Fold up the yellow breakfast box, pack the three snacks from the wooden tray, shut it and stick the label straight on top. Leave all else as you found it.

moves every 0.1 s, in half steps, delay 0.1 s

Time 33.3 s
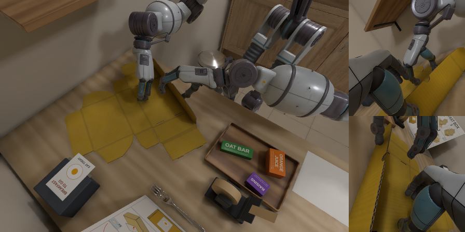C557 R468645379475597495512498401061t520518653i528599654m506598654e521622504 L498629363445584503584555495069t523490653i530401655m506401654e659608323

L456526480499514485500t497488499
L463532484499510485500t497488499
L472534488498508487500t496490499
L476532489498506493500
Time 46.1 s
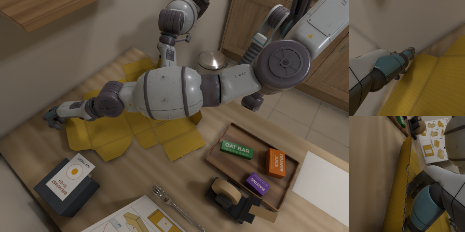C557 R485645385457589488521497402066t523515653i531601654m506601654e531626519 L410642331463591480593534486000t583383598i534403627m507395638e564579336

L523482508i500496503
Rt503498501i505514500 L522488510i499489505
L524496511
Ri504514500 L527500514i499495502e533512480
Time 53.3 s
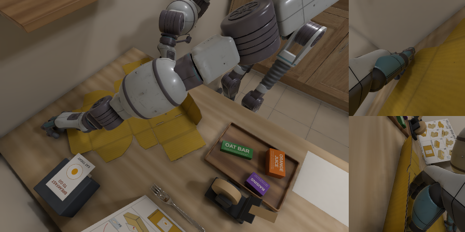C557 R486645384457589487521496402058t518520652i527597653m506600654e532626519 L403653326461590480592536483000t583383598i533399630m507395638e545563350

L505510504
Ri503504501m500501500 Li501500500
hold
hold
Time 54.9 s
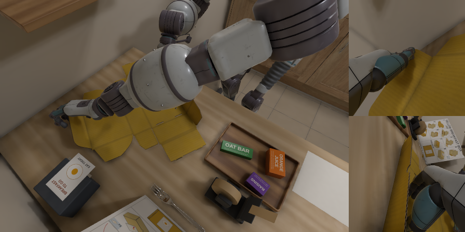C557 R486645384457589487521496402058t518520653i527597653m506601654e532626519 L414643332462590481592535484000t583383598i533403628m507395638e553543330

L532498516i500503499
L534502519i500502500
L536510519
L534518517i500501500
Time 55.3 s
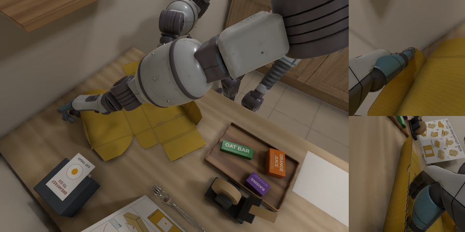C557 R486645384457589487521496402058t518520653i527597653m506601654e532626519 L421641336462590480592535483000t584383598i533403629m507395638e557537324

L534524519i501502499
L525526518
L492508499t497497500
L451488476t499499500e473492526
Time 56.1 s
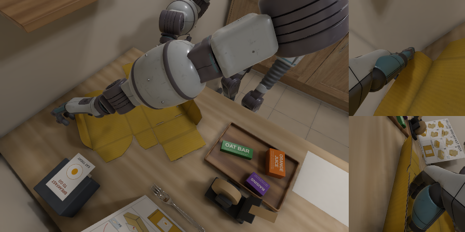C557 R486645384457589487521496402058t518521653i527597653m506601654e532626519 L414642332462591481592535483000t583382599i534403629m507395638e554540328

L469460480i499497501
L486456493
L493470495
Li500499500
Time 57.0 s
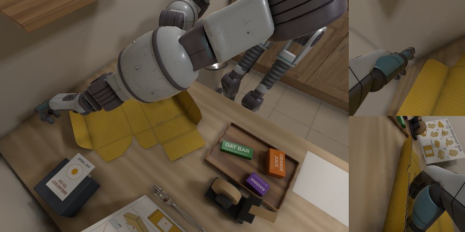C557 R486645384457589487521496402058t518520653i527597653m506601654e532626519 L409632330462590481592535483000t583382599i533400630m507395638e550535331

L494506500
hold
hold
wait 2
Le504506495
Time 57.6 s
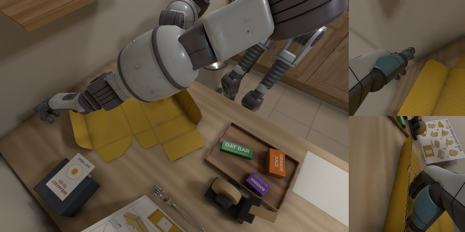C557 R486645384457589487521496402058t518520653i527597653m506601654e532626519 L409632330462590481592535483000t583382599i533399630m507395638e550534331

hold
L497510497e510516491
Le512518491
Le512520491
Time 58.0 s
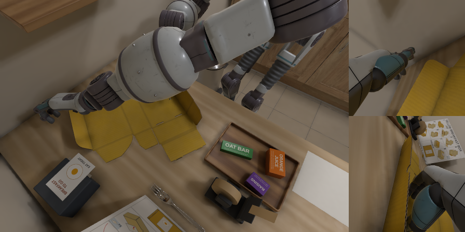C557 R486645384457589487521496402058t518520653i527597653m506601654e532626519 L409632330462590481592535483000t583382599i533399630m507395638e551536330

Le509520493
Le510522491
Le512522491
Le512524491
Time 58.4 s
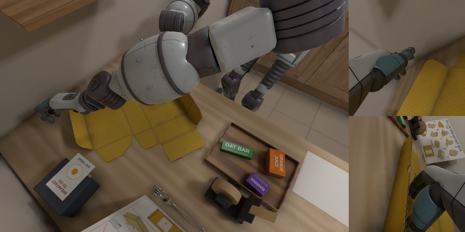C557 R486645384457589487521496402058t518520653i527597653m506601654e532626519 L409632330462590481592535483000t583382599i533399630m507395638e553539329

L494508498e513528492
Le513532492
L495510496501500498500e515534493
Le515538493
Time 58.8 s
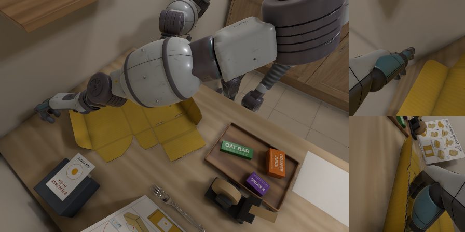C557 R486645384457589487521496402058t518520653i527597653m506601654e532626519 L409632330461590481592536483000t583382599i533399630m507395638e556544327

Le517542495
L494508498e518546496
Le519548501
Le518554502
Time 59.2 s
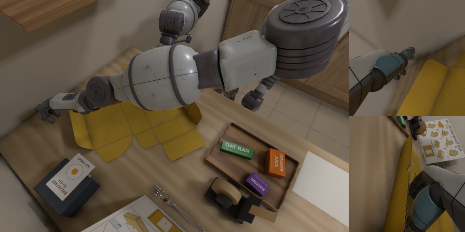C557 R486645384457589487521496402058t518520653i527597653m506601654e532626519 L409632330462590481592535483000t583382599i533399630m507395638e559552326

L494508498e519556507
Le517558511
Le515558516
Le514560520
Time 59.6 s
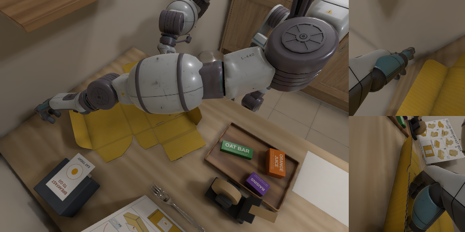C557 R486645384457589487521496402058t518520653i527597653m506601654e532626519 L409632330462591481592535483000t583382599i533399630m507395638e563563327

Le512560526
L494510498e511560529
L494508498500500500500e507556532
Le505556538
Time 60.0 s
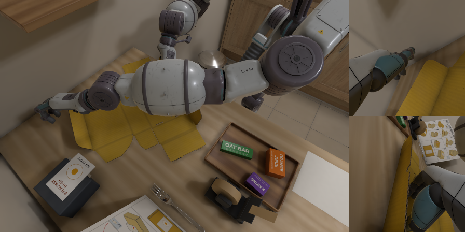C557 R486645384457589487521496402058t518520653i527597653m506601654e532626519 L409632330462590481592535483000t583382599i533399630m507395638e565575332

Le503542533
L495510496
hold
hold
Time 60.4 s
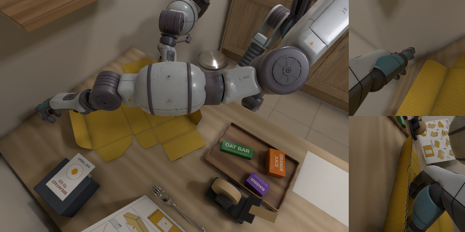C557 R486645384457589487521496402058t518520653i527597653m506601654e532626519 L409632330462590481592535483000t583382599i533399630m507395638e566583338

L494510498
hold
Lt505505503i500498504
Lt515534522i499491516m500496505
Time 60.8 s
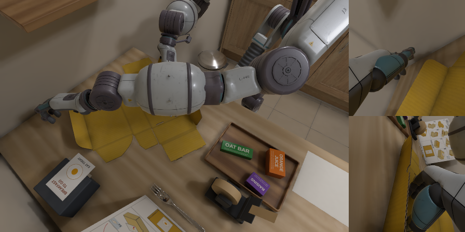C557 R486645384457589487521496402058t518520653i527597653m506601654e532626519 L409632330462590481592535483000t583382599i533399630m507395638e566583338

Lt502572545i498481523m500487512
Lt462601549i497476516m499480514
Lt429596530m499482510
Lt444559509
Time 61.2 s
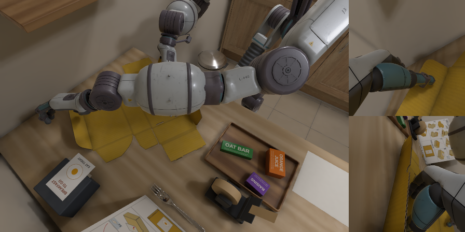C557 R486645384457589487521496402058t518520653i527597653m506601654e532626519 L409632330462590481592535483075t571470651i531373654m506377652e566583338

Lt466528497i500499500m500496502
Lt488510497
Lt493504498
hold
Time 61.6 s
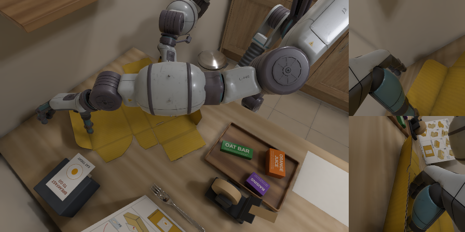C557 R486645384457589487521496402058t518520653i527597653m506601654e532626519 L409632330462590481592535483119t523513652i530370654m506370655e566583338

Lt499498501i500502501
L500502487508488496500t499491502i500507501m500504500
R489542502 L512492472517468494500t500490502i500507501m500505500
R489540502 L521492461522454491500i500505500
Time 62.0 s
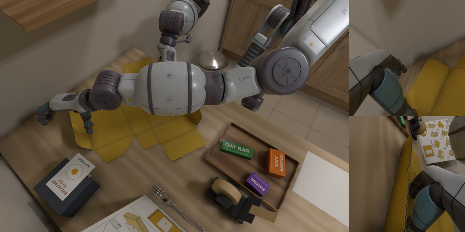C557 R486645384457589487521496402058t518520653i527597653m506601654e532626519 L410631329464591482593535489113t521508653i530376655m506372655e566583338

R490538503 L525502456522450491500t500496500i500504500m500504500
L519528466520456492500i500504500m500504500
R490536503 L514564486515466493500t500497500i500505500m500504500
L505568498508478495500t500497500i500504500m500504500
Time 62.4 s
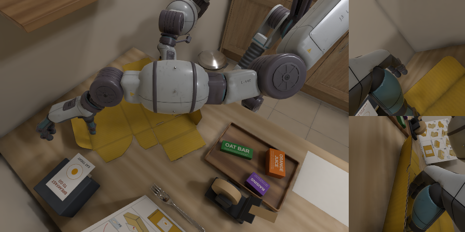C557 R486645384457589487521496402058t518520653i528597653m506601654e531626519 L416633322474596487593528524101t522501654i530382655m506377655e568588340

L499542502503490497500t500497500i500504500m500504500
Lt500497500i500504500m500504500
R490538503 Lt500497500i500504500m500505500
Li500504500m500505500
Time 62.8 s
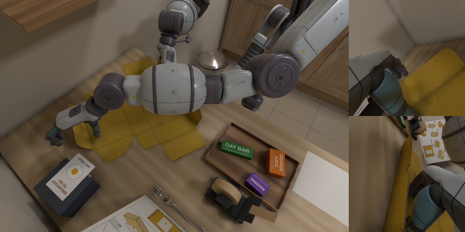C557 R485645384457589487521496402058t518520653i528597653m506601654e531626519 L417639322476596488591526531092t522498654i530388655m506382655e567591344

Lt500497500i500504500m500505500
Li500504500m500505500
Lt500497500i500505500m500505500
Li500505500m500505500
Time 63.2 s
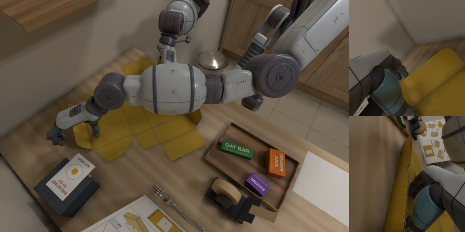C557 R485645384457589487521496402058t518520653i528597653m506601654e531625519 L417639322477596488591526531083t522495654i530393655m506389655e567591344

Lt500497500i500505500m500505500
Li500505500m500505500
Lt500497500i500505500m500505500
Lt500497500i500505500m500505500
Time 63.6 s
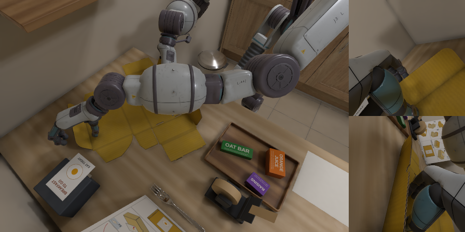C557 R485645384457589487521496402058t518520653i528597653m506601654e531625519 L417639322477596488591526531074t522492654i530399655m506395655e567591344

L498508499t500497500i500505500m500505500
L502510501t500497500i500505500m500505500
L504512501t500497500i500505500m500506500
L503512499t500496500i500505500m500506500
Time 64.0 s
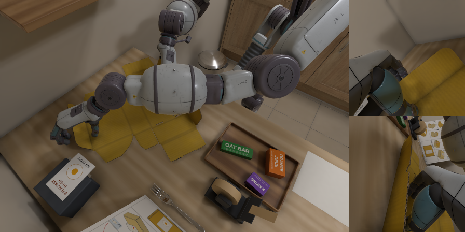C557 R485645384457589487521496402058t518520653i528597653m506601654e531625519 L417640323476596488591526531064t522488654i530406655m506402655e568592344

L503512499t500496500i500505500m500506500
L502512501t500496500i500505500m500506500
L502512501t500495500i500506500m500506500
L502512501t500495500i500506500m500506500
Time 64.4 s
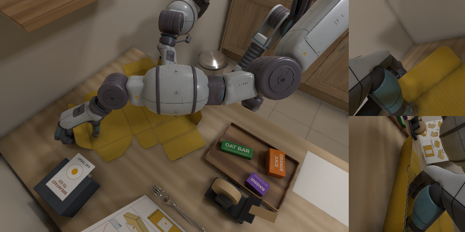C557 R485645384457589487521496402058t518520653i528597653m506601654e531625519 L419641323476596488591526531052t521483654i530412655m506410655e569593344

L502514501t500494500i500506500m500506500
L500514500t500494500i500506500m500506500
L500516500t500494500i500501500m500506500
L500516500t501493500m500506500
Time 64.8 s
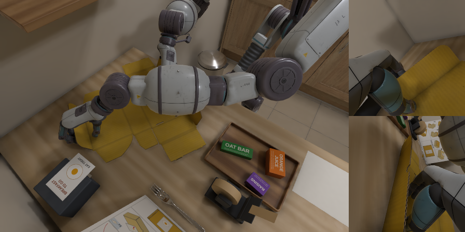C557 R485645384457589487521496402058t518521653i528597653m506601654e531625519 L420641324477597488591526531039t521478654i530419655m506418655e570594344

L502518501t501493500m500506500
Lt501493500m500506500
L498516499t501493500m500506500
L498516499t501493500m500506500
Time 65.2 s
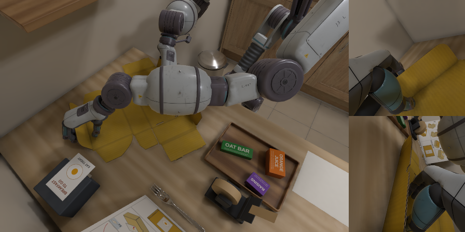C557 R485645384457589487521496402058t518521653i528597653m506601654e531625519 L421641324477597488592526531029t521471654i530417655m506425655e571595344

L498514499t501493500m500506500
L498514499t500493500m500506500
L498512499t500494500m500501499
L499512502t500494500
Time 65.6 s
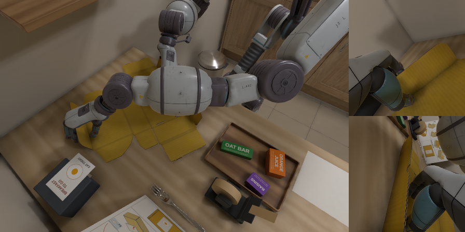C557 R485645384457589487521496402058t518521653i528597653m506601654e531626519 L421642324477597488592526531019t521463654i530417655m506430656e572595344

Lt500494500
L498510499t500494500
Lt500494499
Lt500494499
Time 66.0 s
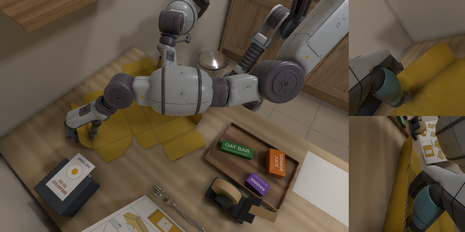C557 R485645384457589487521496402058t518521653i528597653m506601654e531626519 L422642325477597488591526531012t521456654i530417655m506428655e573596343

Lt500495500
hold
Li500502499
Lt501495498i500506499m500504499
Lt502489495i500509498m500506497
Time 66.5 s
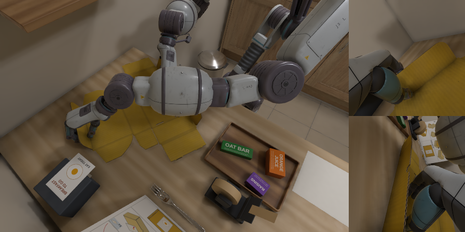C557 R485645384457589487521496402058t518521653i528597653m506601654e531626519 L422642325477596488591526531007t521450654i530418655m506428655e573596344

Lt502485493i500510497m500507496
Li500506498
Lm500507497
L496504499
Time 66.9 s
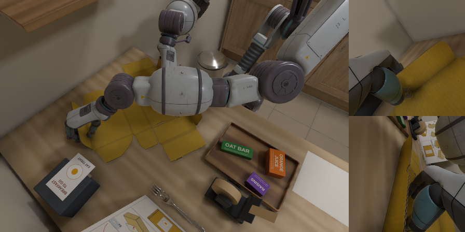C557 R485645384457589487521496402058t518521653i528597653m506601654e531626519 L422642325477597488591526531000t522448652i530425653m506430654e573596343

hold
hold
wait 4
Le501496492
Le501486481
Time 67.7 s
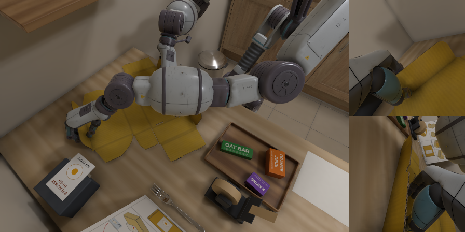C557 R485645384457589487521496402058t518521653i528597653m506601654e531625519 L422642325477597488591526531000t522447651i530425653m505430654e573596343

L494506498e501480475
Lt501488496m501508497e501478475
L501480503497500508500
L511444506491500518500
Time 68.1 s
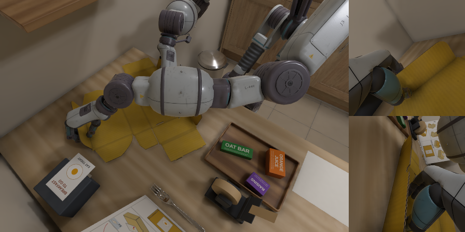C557 R485645384457589487521496402058t518521653i528597653m506601654e531626519 L422642325477596488591526531000t521448651i530425653m505430654e573593339

L522422510487500525500
L527418514486500527500
L532422518488500528500
L537424520487500529500
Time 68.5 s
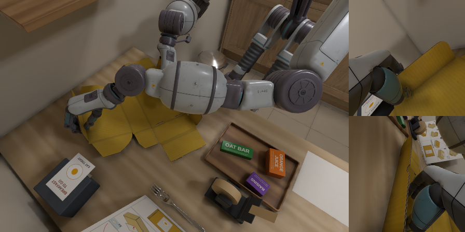C557 R485645384457589487521496402058t518520653i528597653m506601654e531626519 L426627327462590480586542528000t521447652i530426653m506430654e583598335

L545428523485500529500
L552432527486500527500
L559436530486500527500
L562442533486500527500
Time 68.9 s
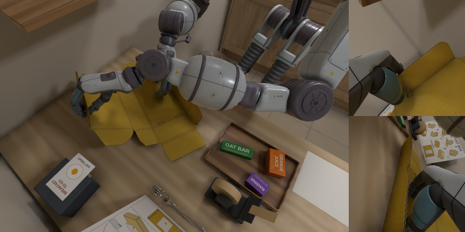C557 R485645384457589487521496402058t518520653i528597653m506601654e531626519 L435610332445579472576561523000t521447652i530426653m506430654e596606334

L568450535486500527500
L572458537485498529500e576554536
L577466541485498529500
L579474541486500527500
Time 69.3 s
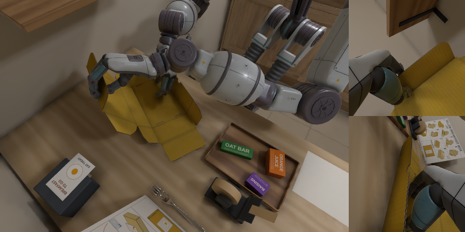C557 R485645384457589487521496402058t518520653i528597653m506601654e531626519 L449598339431564465562576516000t521447652i530426653m506431654e611616339

L582484543486500527500t500487495i500502500m501508496
L584494543485500529500e592564591
L584504543486498527500e595560601
L582512545486498527500e593554613
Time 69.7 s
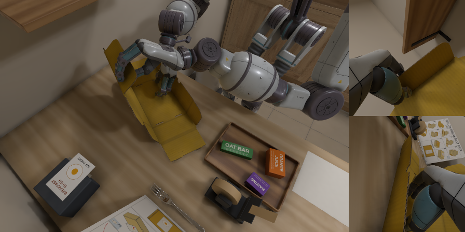C557 R485645384457589487521496402059t518520653i528597653m506601654e531626519 L467592347420545460546588508000t521447652i530426653m506431654e629628352

L573518539489500526500e585550624
L564526534490500522500e575532591
L557530531489498519500e570504517
L559538532488498521500e569476444
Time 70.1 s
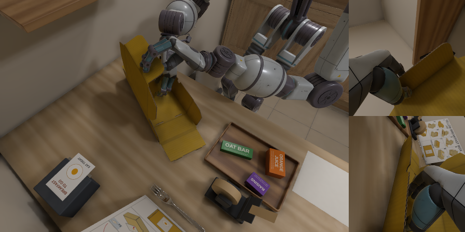C557 R485645384457589487521496402058t518521653i528597653m506601654e531626519 L483593356414527457530595500000t521447652i530426653m507430654e647637372

L566546535489500524500e567466422
L527528514496502511500e530484464
L462496482506500489500e473514528
L419476460511500476500
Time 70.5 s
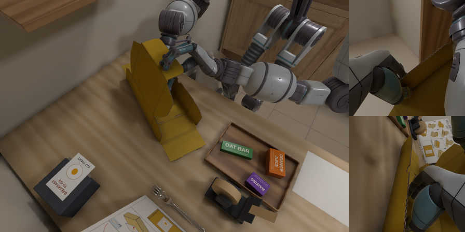C557 R485645384457589487521496402059t518520653i528597653m506601654e531626519 L495598362412512455517598493000t521447652i530426653m507430654e659633362

L419480460513500475500e427518537
L428486463513500477500e429494474
L421490461513500475500e420470416
L406496453515500471500e406448385
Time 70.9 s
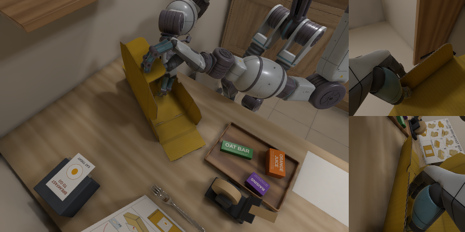C557 R485645384457589487521496402058t518521653i528597653m506601654e531626519 L480593354415529456532595501000t521447652i530426653m507430654e644635367

L396506447516500468500e395436385
L392516446517500466500t501488496m500510496e395430398
L394528447517502466500e398430416
L398538448519500466500e402430435
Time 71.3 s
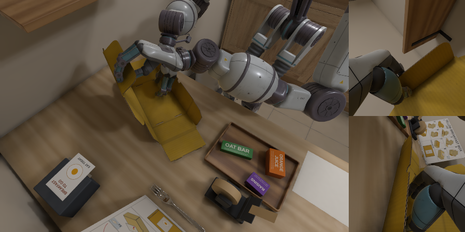C557 R485645384457589487521496402059t518520653i528597653m506601654e531626519 L461593345423549460550586510000t521446652i530426653m506430654e624624345

L420536458514500473500
L457520478508500484500
hold
L497504497
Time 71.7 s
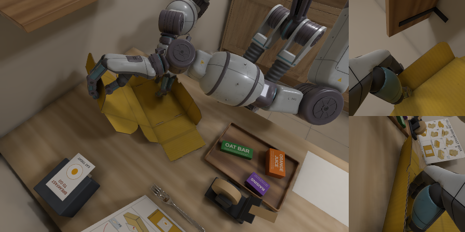C557 R485645384457589487521496402059t518520653i528597653m506601654e531626519 L446599337433566465564575517000t521447652i530426653m506430654e609613336

hold
hold
Lt501494498i500501500m500506498
R490536503 L495506496t499500500i500501500m500501500
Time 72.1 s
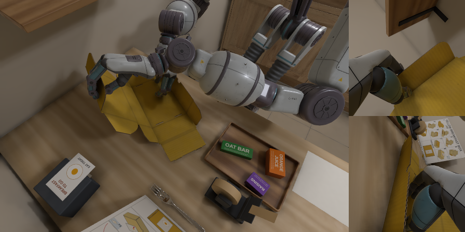C557 R485645384457589487521496402059t518520653i528597653m506601654e531626519 L447599337433566466565574517000t521447652i530426653m506430655e609613336

Lt500501500i500499500m500499500
hold
Lt500501500i500499500m500499500
Li500498500m500499500
Lt500506500i500495500m500495499
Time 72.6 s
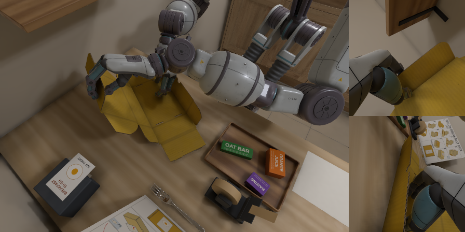C557 R485645384457589488521496402059t518520653i528597653m506601654e531626519 L446599337433566466565574517002t521449652i530424654m506428655e609613336

Lt500514500i500490500m500491499
Lt500517501i500487501m500489500
Lt500516501i500487501m500489500
Lt500514501i500488501m500490500
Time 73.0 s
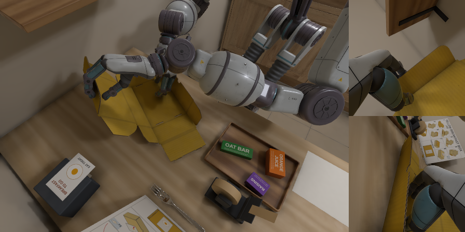C557 R485645384457589488521497402059t518520653i528597653m506601654e531626519 L447599337433566466565574517029t521463653i530412654m506417655e609613336

Lt500513500i500488500m500490500
Lt500512500i500488500m500490500
Lt500512500i500489500m500490500
Lt500511500i500489500m500489500
